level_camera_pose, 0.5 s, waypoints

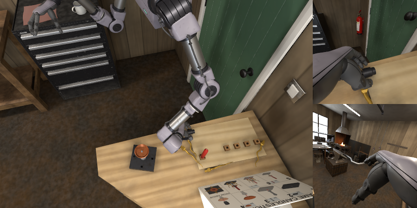R -519 613 777, 1 83 -56, -70 -40 -60, 96, tips 15 -12 123, 26 105 124, 5 106 125, -16 106 122, -40 102 103. L 178 1071 461, 60 79 11, 18 1 -98, 44, tips 15 -17 124, 23 -76 125, 5 -76 125, -11 -40 66, -27 -38 60. Base. Camera 1100, -1 85 52, 100 1 0
R370653444501583444430460440096t500500500i500500500m500500500r500500500l500500500 L544768365560579511518501402044t500500500i500500500m500500500r500500500l500500500 B500500500

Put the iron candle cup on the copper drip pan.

L544768365560579511518500402027t501488499i499510500m500509500
